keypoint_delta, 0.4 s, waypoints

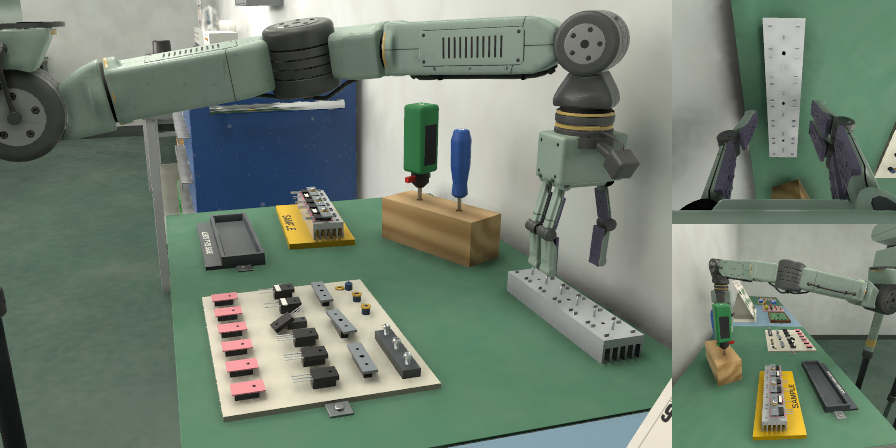R 278 284 765, 0 100 0, -97 0 -26, 62. Base. Camera 1130, 0 30 95, 100 1 0

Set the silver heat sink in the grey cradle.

R502551497501501500501501500 B500500500
